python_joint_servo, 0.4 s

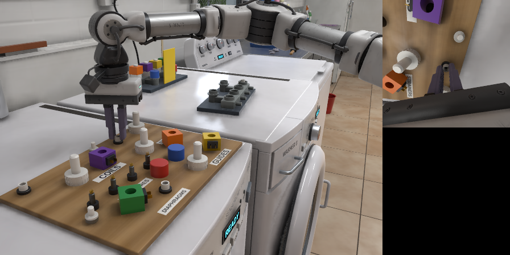R joints 24 102 -93 80 -78 89 -57, 807 170 33, 0 0 -100, 92 39 0, 13. Torso joints 687. Base. Camera 342 712 317, 43 -83 -36, -89 -46 0
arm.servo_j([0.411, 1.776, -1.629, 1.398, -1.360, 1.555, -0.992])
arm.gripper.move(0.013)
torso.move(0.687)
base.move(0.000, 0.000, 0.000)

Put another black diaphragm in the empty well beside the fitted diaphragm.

arm.servo_j([0.412, 1.798, -1.611, 1.391, -1.341, 1.577, -0.997])
arm.gripper.move(0.009)
